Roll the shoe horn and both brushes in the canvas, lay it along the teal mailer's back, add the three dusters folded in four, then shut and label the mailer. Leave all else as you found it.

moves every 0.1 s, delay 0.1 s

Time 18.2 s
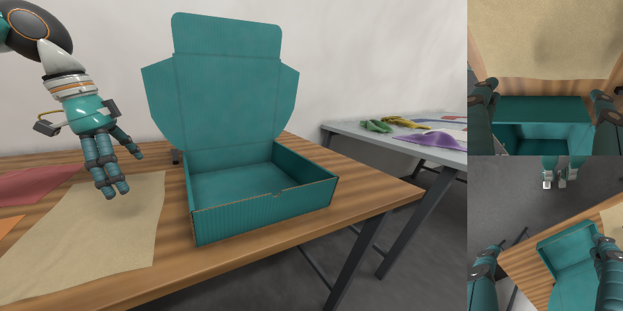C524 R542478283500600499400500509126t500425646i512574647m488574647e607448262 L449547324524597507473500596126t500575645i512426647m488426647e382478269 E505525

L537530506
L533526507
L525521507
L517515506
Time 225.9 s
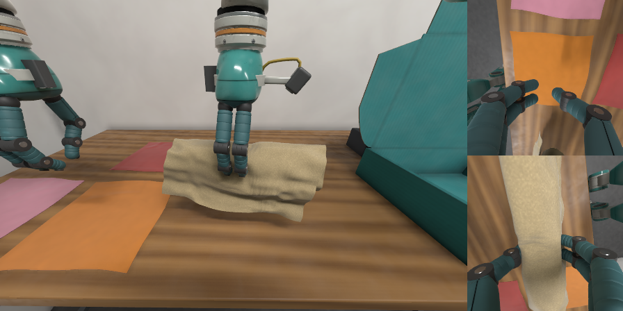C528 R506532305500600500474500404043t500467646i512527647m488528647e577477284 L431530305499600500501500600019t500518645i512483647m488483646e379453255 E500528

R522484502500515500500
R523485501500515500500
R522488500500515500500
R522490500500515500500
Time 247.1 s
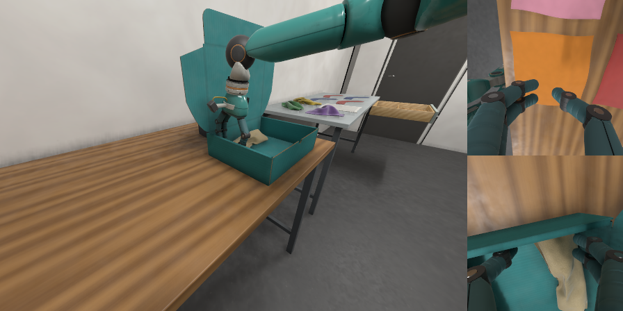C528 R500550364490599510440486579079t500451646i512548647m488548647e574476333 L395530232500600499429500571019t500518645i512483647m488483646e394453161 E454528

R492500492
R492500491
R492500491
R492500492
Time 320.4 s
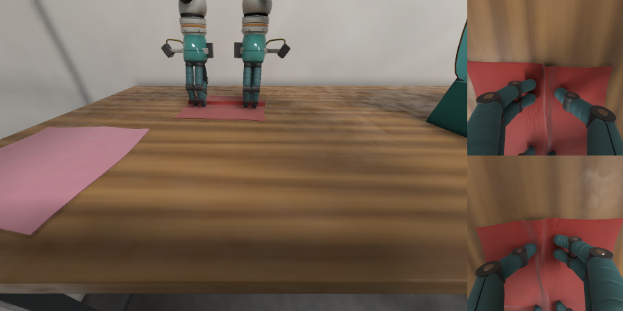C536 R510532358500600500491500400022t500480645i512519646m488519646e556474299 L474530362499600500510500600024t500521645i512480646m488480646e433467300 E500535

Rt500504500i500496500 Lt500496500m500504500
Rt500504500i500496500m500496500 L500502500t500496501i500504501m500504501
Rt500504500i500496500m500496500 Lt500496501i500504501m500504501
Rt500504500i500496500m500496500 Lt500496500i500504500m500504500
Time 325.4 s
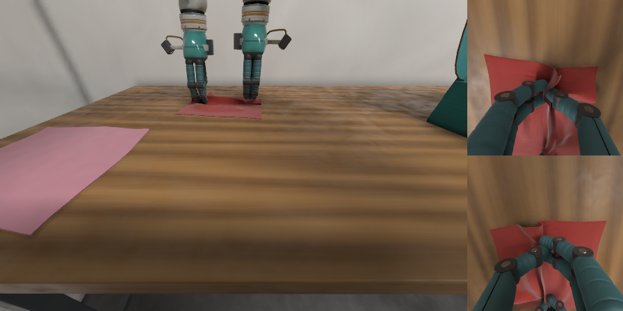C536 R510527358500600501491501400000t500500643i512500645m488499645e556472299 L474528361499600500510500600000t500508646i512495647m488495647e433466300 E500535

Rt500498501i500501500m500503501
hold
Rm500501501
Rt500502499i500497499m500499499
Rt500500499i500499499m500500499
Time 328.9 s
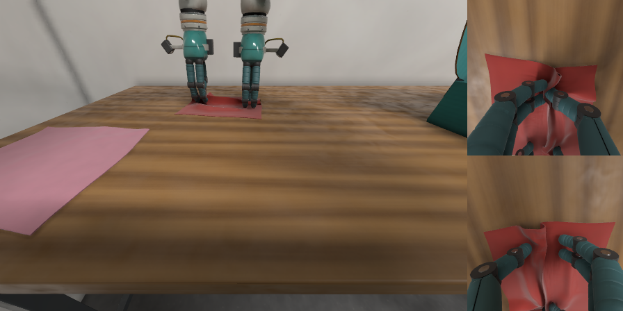C536 R510532359500600498491498400038t500472645i512527647m488527647e552473299 L474528361499600500510500600000t500508646i512495647m488495647e433466300 E500535

L500500500
Rt500499500
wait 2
Rt500504500i500495500m500495500
hold
Ri500495500m500495500
R500502499t500504500i500495500m500495500
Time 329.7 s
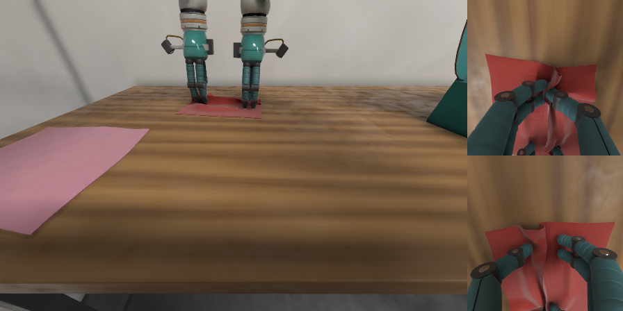C536 R510532359500600498491498400032t500475645i512524647m488524647e552474299 L474528361499600500510500600000t500508646i512495647m488495647e433466300 E500535

Rt500504500i500495500m500495500
Ri500495500m500495500
Rt500504501i500495500m500495500
Rt500504501i500495500m500495500
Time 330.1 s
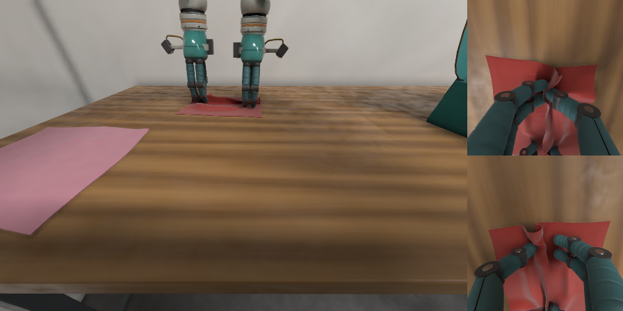C536 R510532359500600498491498400024t500478645i512519647m488519647e552474299 L474528361499600500510500600000t500508646i512495647m488495647e433466300 E500535

Ri500495500m500495500
Rt500505500i500495500m500495500
R500503499t500505500i500495500m500495500
Rt500505500i500495500m500495500
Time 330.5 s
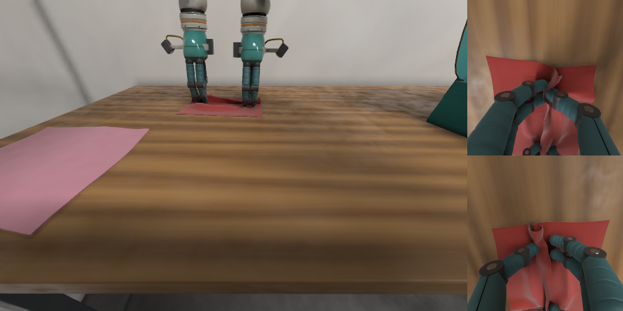C536 R510532359500600498491498400013t500483646i512513647m488513647e552474299 L474528361499600500510500600000t500508646i512495647m488495647e433466300 E500535

Rt500505500i500495500m500495500
Rt500505500i500495500m500495500
Rt500505500i500495500m500494500
Rt500505500i500494500m500494500
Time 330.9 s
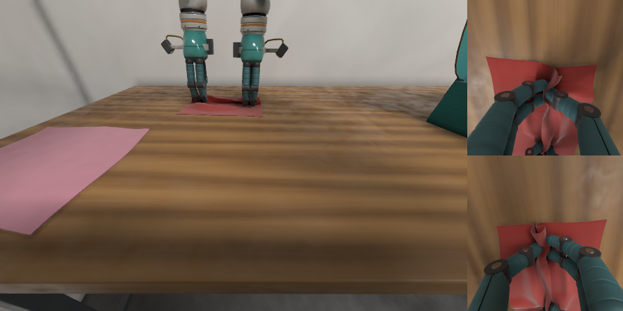C536 R510532359500600498491498400003t500488646i512508647m488509647e552474299 L474528361499600500510500600000t500508646i512495647m488495647e433466300 E500535

R500502500499500500500t500501500i500494500m500493500
Ri500494500m500498499
Rt500511496i500493497m500490496
Rt500521490i500487493m500484492
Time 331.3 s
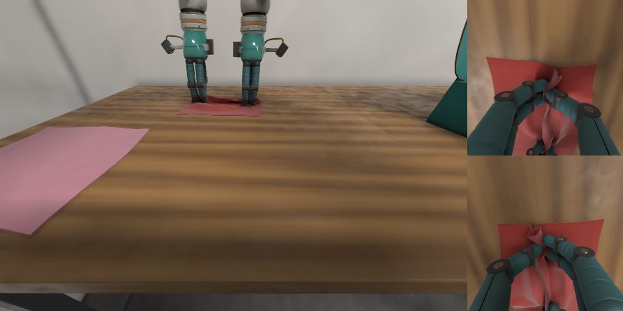C536 R510531359500600498491498400000t500488646i512503648m488508648e552473299 L474528361499600500510500600000t500508646i512495647m488495647e433466300 E500535

Rt500528485i500482489m500478489
Rt500526485
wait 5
R501503499
hold
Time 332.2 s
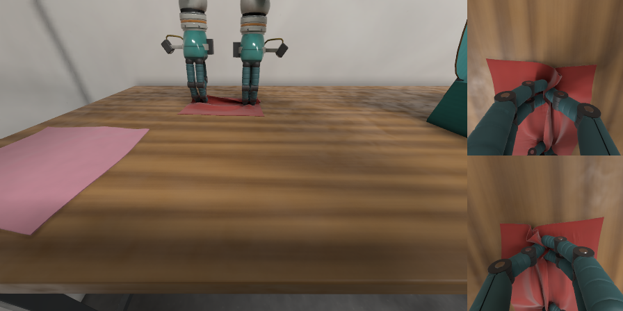C536 R510532359500600498491498400000t500491646i512503647m488505647e552473299 L474528361499600500510500600000t500508646i512495647m488495647e433466300 E500535

hold
hold
hold
R501502500
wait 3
R500503500
hold
hold
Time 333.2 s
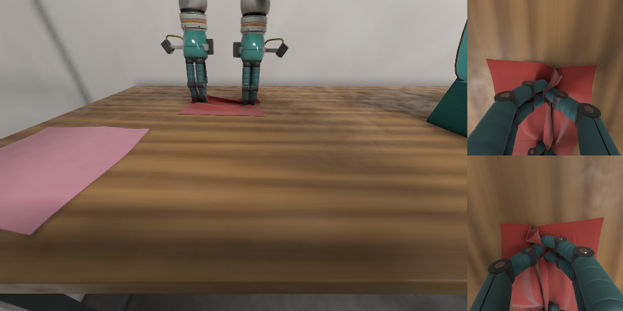C536 R510532359500600498491498400000t500491646i512503647m488505647e552473299 L474528361499600500510500600000t500508646i512495647m488495647e433466300 E500535

R501500500 L500498500
R500497499 L500495500
R500492499 L500492500501499499500
R500487500501500500500 L500489500
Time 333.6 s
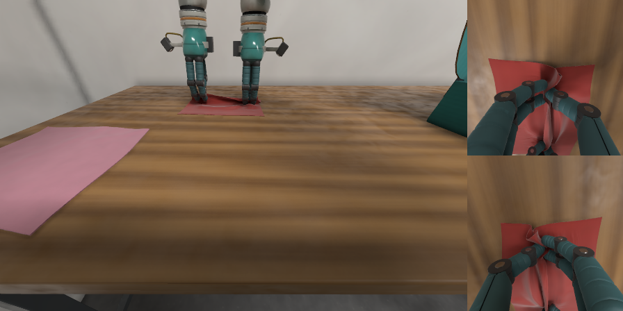C536 R510531358500600497491497400000t500491646i512503647m488505647e552473299 L474527361499600500509500600000t500508646i512495647m488495647e433465300 E500535

R499484500 L500486500501500500500
R500483499501500500500 L501485499501500500500
R500482499502500501500 L500484499
R500482498502500500500 L500483499501499500500
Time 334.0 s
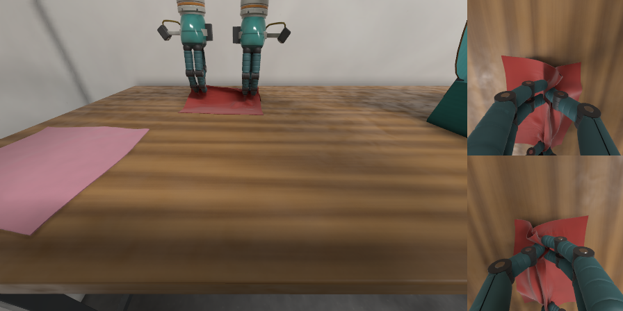C536 R509523358500600500491500400000t500491646i512503647m488504647e555470299 L474519361500600502509498600000t500508646i512495647m488495647e430461300 E500535

R500481497502500500500 L501482498502499500500
R500480497502500500500 L500481497502499500500
R500481497502499500500 L500481496502500500500
R500482496503499500500 L500482495502500500500
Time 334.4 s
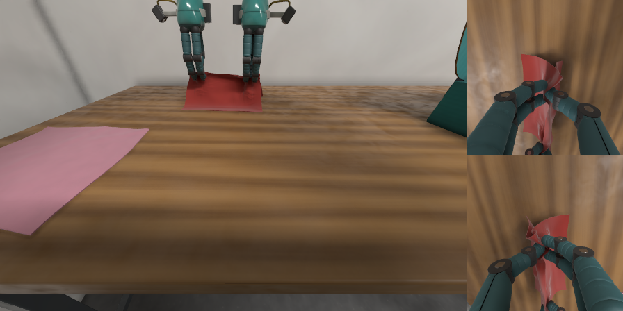C536 R509514357500600503492503400000t500491646i512503647m488504647e558467300 L474511360500600505508495600000t500508646i512495647m488495647e427457299 E500535

R500485495503499500500 L499485495502499500500
R500489494502499500500 L500489494
R501491493 L500492492501499500500
R500493491501499500500 L500493490501499500500
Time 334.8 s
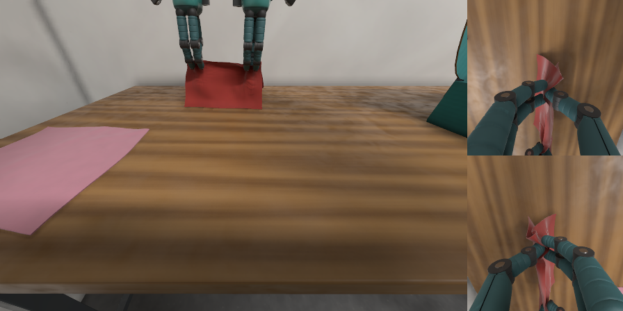C536 R509508354500600507493507400000t500491646i512503647m488504647e561465300 L474506357500600508507492599000t500508646i512495647m488495647e424454299 E500535

R500494488 L500494488501499499500
R500494485501499500500 L500495485501499499500
R500495483501499500500 L499496482501499500500
R500497482501499500500e514495499 L499496480
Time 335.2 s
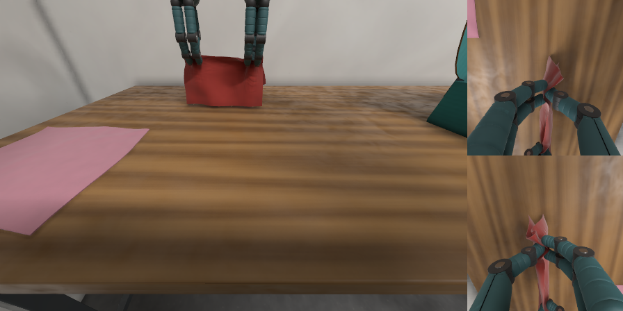C536 R509506348500600509495509401000t500491646i512503647m488504647e566466299 L474503351500600510505490599000t500508646i512495647m488495647e417453297 E500535

R500498483e514490499 L500498481500499500500
R500498485500499500500e510493499 L500499483
R500499487e507499499 L500499487500499500500
R500500491 L499499491
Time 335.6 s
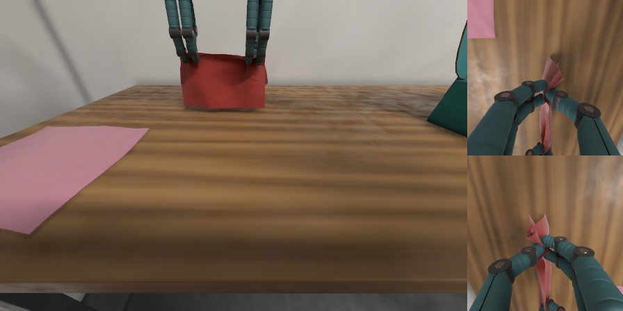C536 R509505341500600510496510401000t500491646i512503647m488504647e571463299 L474502343500599510504490599000t500508646i512495647m488495647e413452296 E500535

R500500496500500500500 L500500495
R500499499 L500500499500500500500
hold
hold
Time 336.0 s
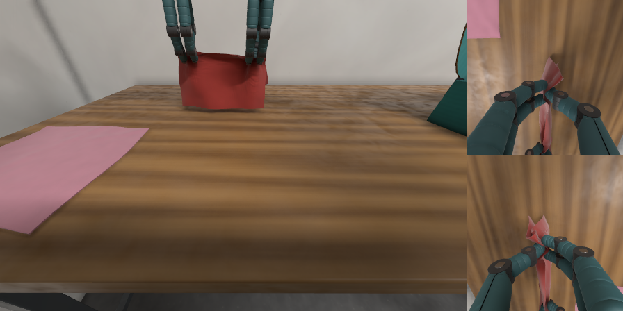C536 R509504340500600510496510401000t500491646i512503647m488504647e572463299 L474502342500599510503490599000t500508646i512495647m488495647e412452295 E500535

hold
hold
hold
hold
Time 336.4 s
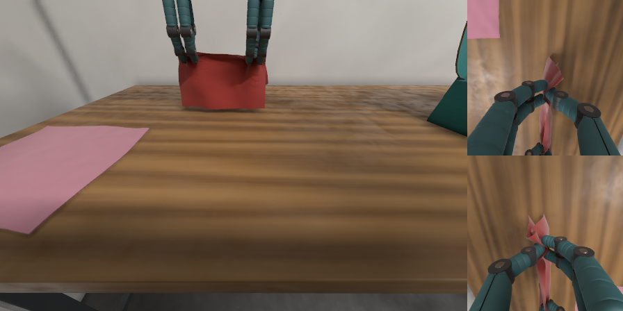C536 R509504340500600510496510401000t500491646i512503647m488504647e572463299 L474502342500599510503490599000t500508646i512495647m488495647e412452295 E500535

hold
hold
hold
R500500498 L500500497
R500500495501500500500 L500500494
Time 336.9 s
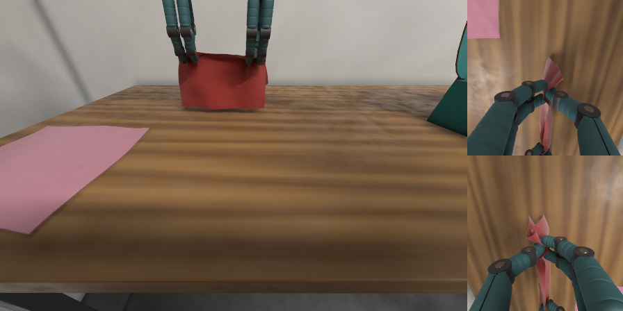C536 R509504340500600510496510401000t500491646i512503647m488504647e572463299 L474502342500599510504490599000t500508646i512495647m488495647e412452295 E500535

R500500492501499500500 L500500492501499500500
R500501490e505496499 L500500489
R500501488500499499500e507491498 L500501487500499500500
R500501486501499499500e508494498 L500502486500499500500
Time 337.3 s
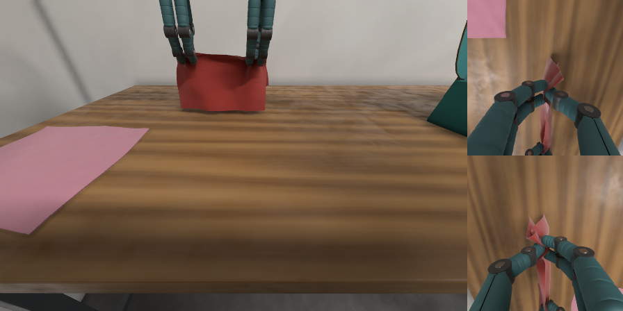C536 R509505335500599511498511401000t500491646i512503647m488504647e574462298 L474502337500599511502489599000t500508646i512495647m488495647e409452294 E500535

R499502485501499500500 L500502485501498500500
R500502486500499500500 L500502486
R500501487500499500500 L500501487
R500503487501499500500 L500503487500499499500
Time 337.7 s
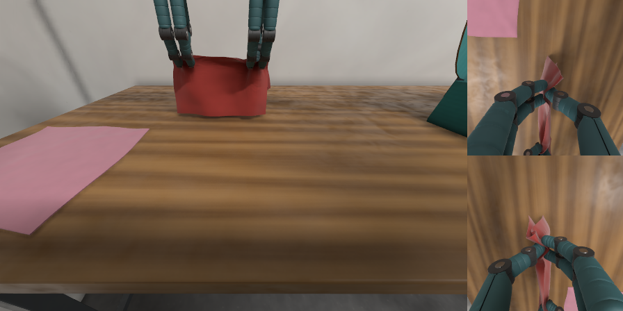C536 R509506329500599512499512401000t500491646i512503647m488504647e577462297 L474503331500599513501487599000t500508646i512495647m488495647e406452293 E500535

R500505487 L500504486
R499506487 L500505487501500500500
R499507487501500500500 L501506488
R500509487 L500506488
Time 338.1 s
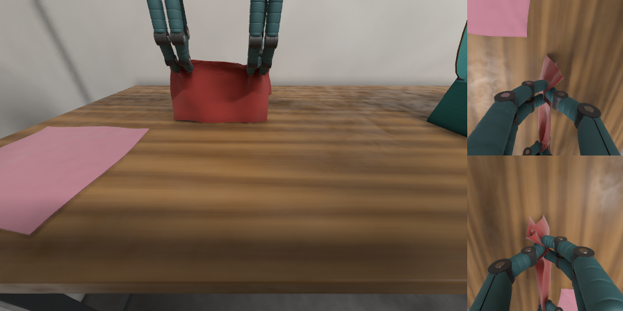C536 R509508323500599514500514401000t500491646i512503647m488504647e579464297 L474505325500599514500486599000t500508646i512495647m488495647e404453292 E500535

R500510488 L500506489
R500510489 L500506491
R500510491 L500506493
R500511493 L500505495
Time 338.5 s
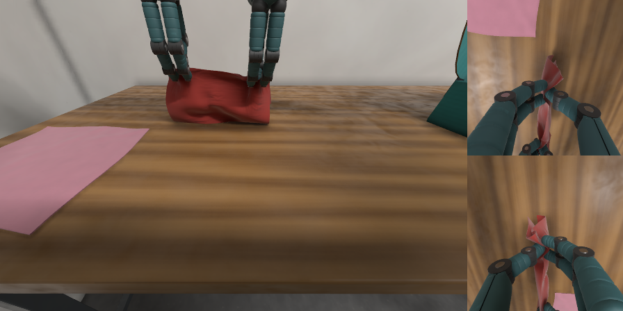C536 R509512319500599514500514401000t500491646i512503647m488504647e580466296 L474508321500599514500486599000t500508646i512495647m488495647e403454292 E500535

R500511498 L501504498
R499510502 L501503500
R499507505 L501503501
R500505505 L500502501
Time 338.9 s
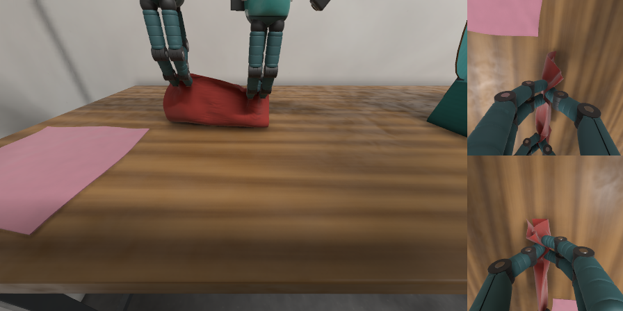C536 R509516318500599514500514401000t500491646i512503647m488504647e580469296 L475509320500599514500486599000t500508646i512495647m488495647e403455292 E500535

R500503502
hold
R500500500
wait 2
R500501499501500500500 L500502499501500500500
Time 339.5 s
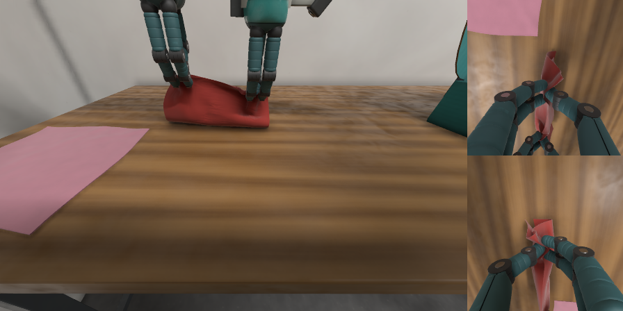C536 R509518319500599514500514401000t500491646i512503647m488504647e580470296 L475510321500599514500486599000t500508646i512495647m488495647e403455292 E500535

R500503497 L500504498
R500505495501500500500 L500507496501500500500
R500506494502500500500 L500509494
R500506492502500500500 L500511492502500501500
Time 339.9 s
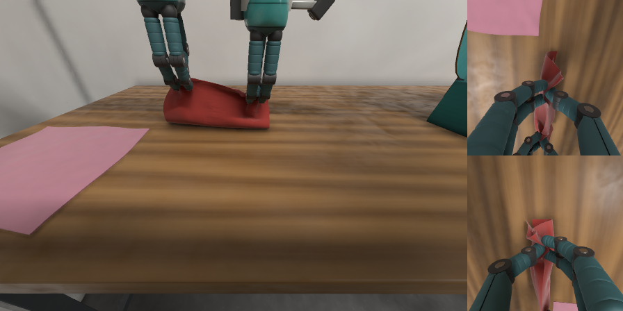C536 R508519318500599515500515401000t500491646i512503647m488504647e581471296 L475511320500599515500485599000t500508646i512495647m488495647e402456292 E500535

R500507491502500500500 L500512491503500501500
R500507491503500500500 L500512489503500500500
R500507491503500500500 L500511489503500499500
R500507491503501500500 L500511489503500500500
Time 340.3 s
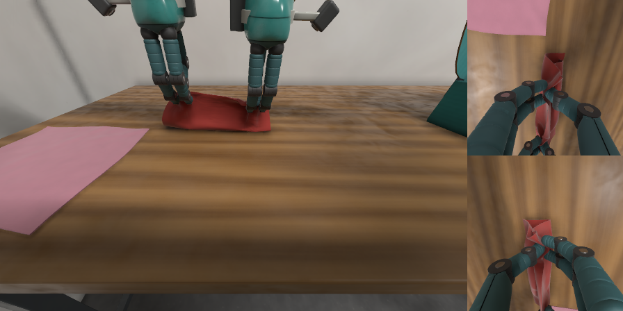C536 R508522314500598519500519402000t500491646i512503647m488504647e582473295 L475517315500598519500481598000t500508646i512495647m488495647e401459291 E500535

R500508491502500500500 L500511488503500500500
R500507491503500500500 L500510488503500500500
R500507490503500500500 L500510488503500500500
R501507489503500500500 L500510488503500500500e500503500
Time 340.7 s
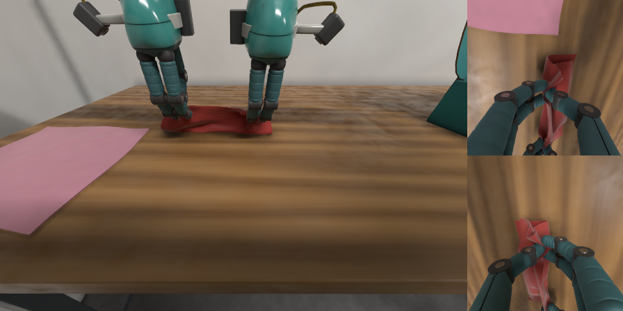C536 R508525310500597524500524403000t500491646i512503647m488504647e582475294 L475522310500597524500476597000t500508646i512495647m488495647e400462291 E500535

R501507489503500500500 L500510488503500500500
R500506490503500500500 L500509489502500500500
R500505491503500500500 L500507490502500500500
R500504493 L499506493502500500500
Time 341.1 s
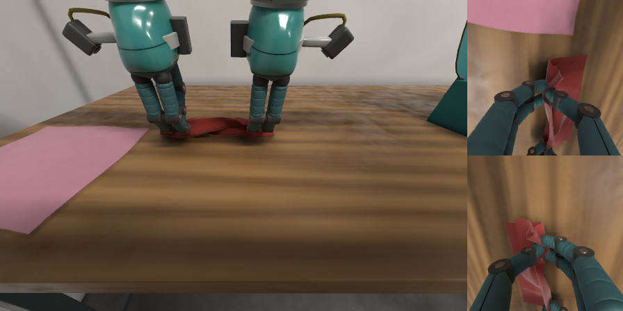C536 R509528305500596528500528404000t500491646i512503647m488504647e582477294 L475526305500596528500472596000t500508646i512495647m488495647e400464291 E500535

R500503495501500500500 L500504495
L500502498
hold
hold
